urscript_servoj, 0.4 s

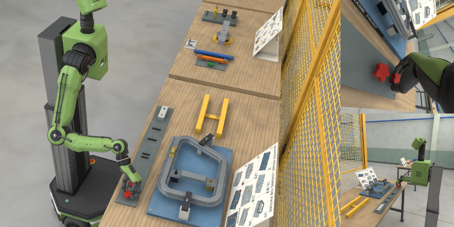R joints -5 38 104 -68 15, 445 -459 11, -9 -49 -87, 98 -19 0, 30, tips 15 23 124, 24 66 125, 6 70 126, -10 40 65. Torso joints 777. Base. Camera 824 -1492 1403, -17 76 -63, 96 28 8
servoj([-0.0947, 0.6697, 1.8109, -1.1922, 0.2652])
rq_move(176)
set_thumb([0.015, 0.023, 0.124])
set_index([0.024, 0.066, 0.125])
set_middle([0.006, 0.070, 0.126])
set_ring([-0.010, 0.040, 0.065])
set_torso([0.777])
set_base([0.000, 0.000, 0.0000])

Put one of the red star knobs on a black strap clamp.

servoj([-0.0664, 0.6939, 1.8738, -1.3027, 0.2846])
rq_move(216)
set_thumb([0.016, 0.037, 0.122])
set_index([0.023, 0.062, 0.124])
set_middle([0.006, 0.062, 0.124])
set_ring([-0.010, 0.040, 0.061])
set_base([0.000, 0.000, -0.0004])
